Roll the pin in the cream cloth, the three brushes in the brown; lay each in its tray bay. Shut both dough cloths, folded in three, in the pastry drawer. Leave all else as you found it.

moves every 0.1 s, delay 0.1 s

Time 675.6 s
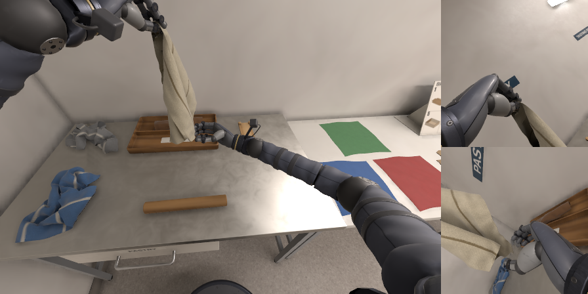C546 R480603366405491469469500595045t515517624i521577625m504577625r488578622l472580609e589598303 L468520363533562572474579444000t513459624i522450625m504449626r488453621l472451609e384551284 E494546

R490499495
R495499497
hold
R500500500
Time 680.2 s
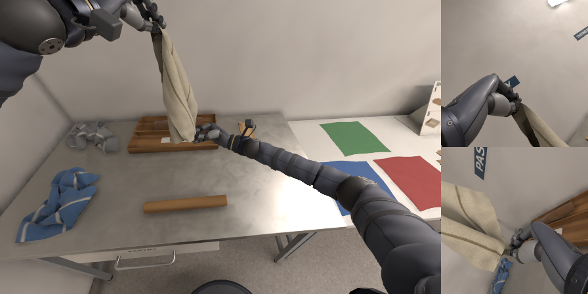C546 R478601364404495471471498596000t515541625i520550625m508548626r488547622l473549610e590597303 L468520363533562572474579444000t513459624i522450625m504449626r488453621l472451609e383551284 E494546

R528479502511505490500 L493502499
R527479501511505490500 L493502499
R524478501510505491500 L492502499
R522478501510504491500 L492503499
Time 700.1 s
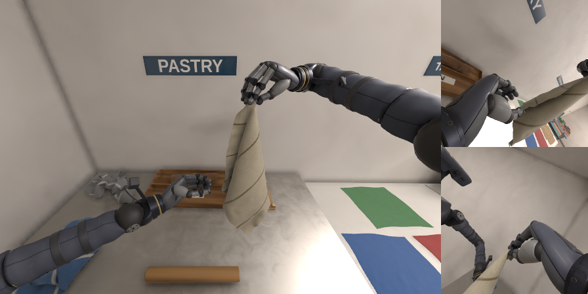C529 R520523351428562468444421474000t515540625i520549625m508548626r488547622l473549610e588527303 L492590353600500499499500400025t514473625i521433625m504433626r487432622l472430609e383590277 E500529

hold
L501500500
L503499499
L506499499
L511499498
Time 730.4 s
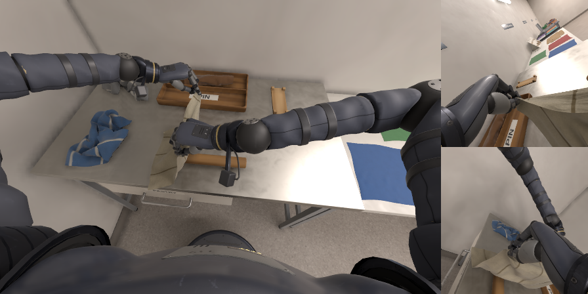C557 R475603312453588513416452525000t515540625i520549625m508548626r488547622l473549610e596556306 L481603374544588515416547471000t517450623i523443627m503456624r487453622l473451610e393543306 E506557

R525523498499500499500 L525522497
R525523498499500498500 L525522497500500501500
R525523499 L525522497499500502500
R525522499500500498500 L525521497
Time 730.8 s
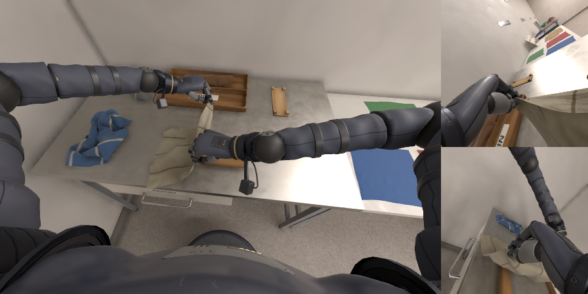C557 R486613311455589512415454525000t515540625i520549625m508548626r488547622l473549610e605561300 L492613373543589515416546471000t517450623i523443627m503456624r487453622l473451610e399549311 E506557

R525523499499500498500 L525521497500500502500
R525522500499500498500 L525522497
R525522500499500498500 L525522497500500502500
R524520500499500498500 L524522497499499502500
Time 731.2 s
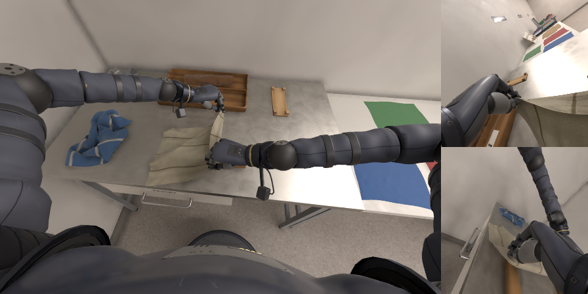C557 R497623311457590512414456525000t515540625i520549625m508548626r488547622l473549610e613564293 L503623372541590514415543471000t517450623i523443627m503456624r487453622l473451610e408554316 E506557

R524519500499500497500 L524522498499499502500
R524519501499500497500 L524523498499500502500
R522517502499500497500 L523522497499500503500
R518514502500500497500 L519518497500500503500
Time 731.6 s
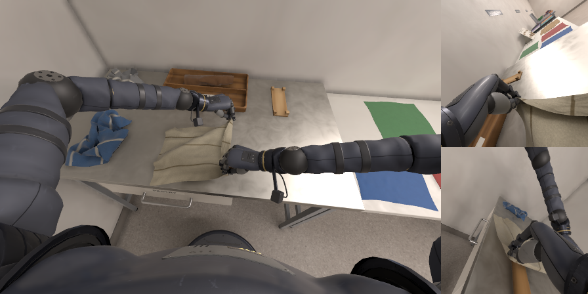C557 R508632311461591510412459526000t515540625i520549625m508548626r488547622l473549610e619564287 L513633371538592512413540470000t517450623i523443627m503456624r487453622l473451610e418560320 E506557

R513509501500500498500 L513513498
R507505500 L506507499
L501501500500500500500
hold
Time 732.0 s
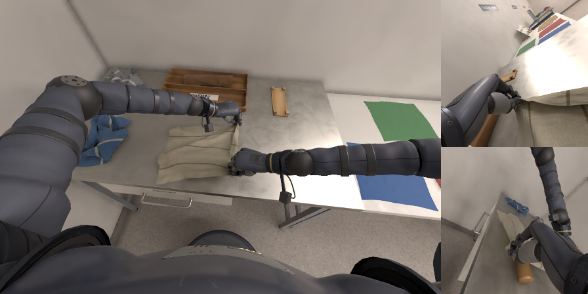C557 R514637312463592510411462526000t515540625i520549625m508548626r488547622l473549610e621564285 L519639370535593512412537470000t517450623i523443627m503456624r487453622l473451610e424564322 E506557

L500500500
hold
hold
hold
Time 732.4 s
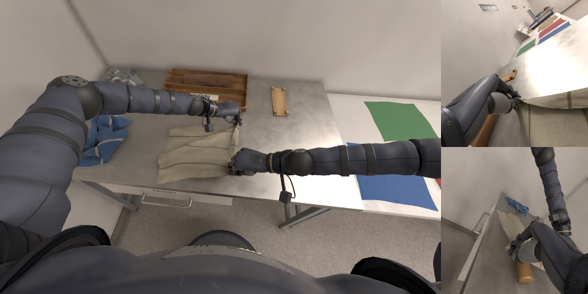C557 R514637312463592510411462526000t515540625i520549625m508548626r488547622l473549610e621563285 L520639370535593512412537470000t517450623i523443627m503456624r487453622l473451610e424563322 E506557

R502502501500500498500 L502501500
R505504502499500497500 L505503501500500499500
R509506502499500495500 L509506502501500498500
R511507503499500494500 L512507502501500498500
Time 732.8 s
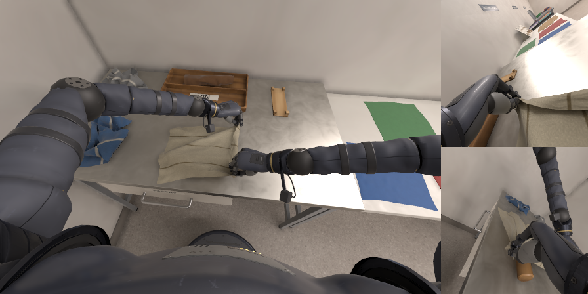C557 R516638312466594509410465526000t515540625i520549625m508548626r488547622l473549610e621562286 L521640371536592512413538470000t517450623i523443627m503456624r487453622l473451610e425565322 E506557

R511507502498500494500 L513507501501500497500
R511507502498500493500 L512506502501500497500
R510506501498500492500 L511506501501500497500
R509506500497500491500 L511505501501500497500
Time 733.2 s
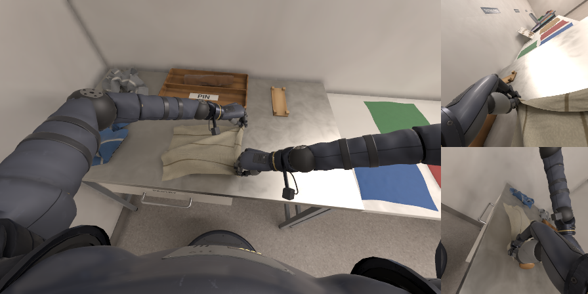C557 R521641313476597507407475527000t515540625i520549625m508548626r488547622l473549610e619556289 L527643372540591513414542470000t517450623i523443627m503456624r487453622l473451610e429571321 E506557

R509506500497500491500 L510505501501500498500
R509505500498499491500 L510504501501500498500
R508504499498499493500 L508503500501500498500
R505503499498500495500 L505501500501500498500
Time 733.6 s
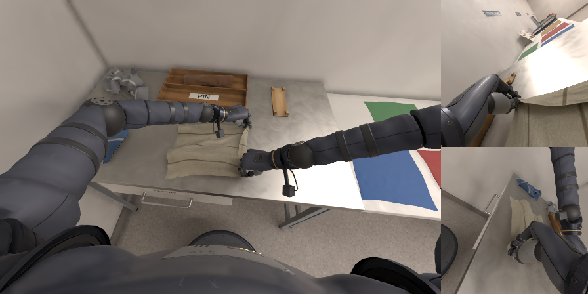C557 R525644313488599504404488527000t515540625i520549625m508548626r488547622l473549610e613547295 L531645372543589514416545471000t517450623i523443627m503456624r487453622l473451610e432576320 E506557

R502502499499500497500 L503501500
hold
hold
R500500500
hold
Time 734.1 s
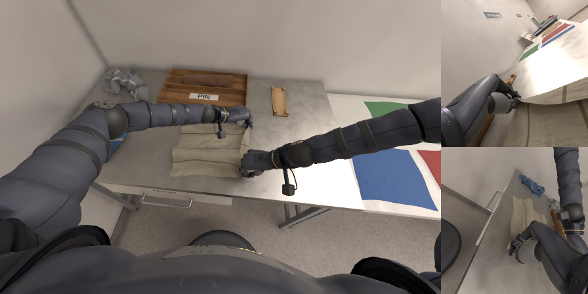C557 R527645313492600503404491527000t515540625i520549625m508548626r488547622l473549610e611544297 L532646372544588515416547471000t517450623i523443627m503456624r487453622l473451610e433579320 E506557

Rt504531485i499484493m497491495 Lt502478488i497521492m502505497r500499500
Rt502520491i500494498m497497497r499505500l499504500 Lt500488493i497515494m501498499r500494500l499495500
Rt501500498i501507501m498510500r499515500l498513501 Lt498509500i497500498m500489501r499483502l497482501
Rt500485500i500517501m500519500r499519501l499519500 Lt496525502i496489498m499480502r499479500l499477501
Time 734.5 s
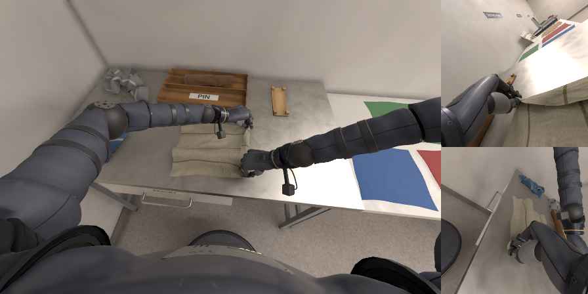C557 R527644313492600503404491527000t515541625i521549625m504548626r488548622l473549610e611544297 L532646372544588515416547471000t519450623i525443628m505454625r487452622l472450610e433579320 E506557

Rt501483500i500519500m500518500r500518500l500518500 Lm500475502r500484499l501484500
Rt500484500i500516499m500514499r501511499l501510499 Lt497524502i499489499m500480501r501491499l502494499
Rt500494500i500508499m500506500r501505499l501506499 Lt499508500i500495499m500492499l501498499
Rm500502500 Lt500505500i500498500m500499500
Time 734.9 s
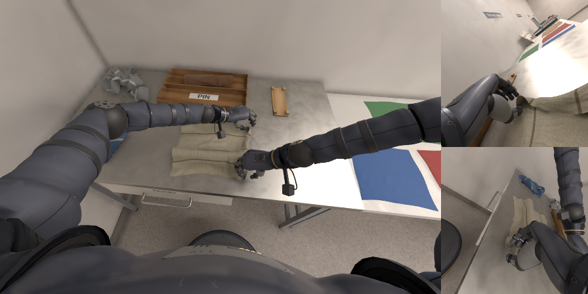C557 R527645313492600502404491527027t515525624i521567626m504568625r487569622l472570610e611544297 L532645372544588515416547471025t515472624i521432625m504431625r487431622l472430610e433578320 E506557

Lt500504500
Ri500499500 Lt500504501
hold
hold
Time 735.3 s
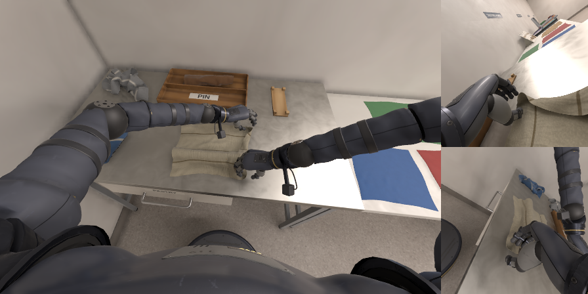C557 R527645313492600502404491527031t515524624i521570626m504570625r488570621l473572609e611544297 L532645372544588515416547471029t515475623i521430625m504430625r488430622l472428610e433578320 E506557

L500501500t500504501
R501498500500501500500t500494500i500507500m500506500r500506500l500506500 L500498500t500512501i500494500m500493500r500493500l500493500
R503491500500503500500t500493500m500507500r500507500l500507500 L501492500500500501500t500514501
R505484499500504500500 L501484500500500502500t500513500i500495500
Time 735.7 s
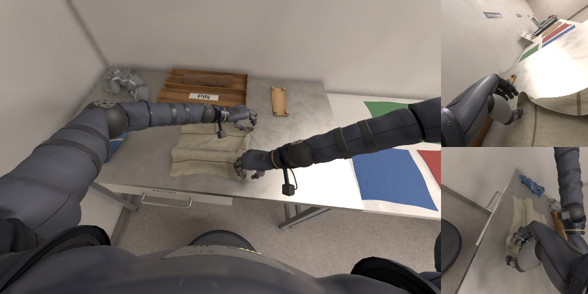C557 R527644313492600502404491528033t515523624i521570626m504571625r488571621l473574609e611544296 L533645372544588515416547471033t515477624i521429626m504429625r488428622l472427610e433578320 E506557

R507480499500506500500m500502500r500502500 L502477500499500503500t500504500
R508479499500507500500 L501475500498499504500t500497500
R508484499499507500500 L500480499498497504500t500495500
R508489499499506499500 L498486499498495503500t500496500
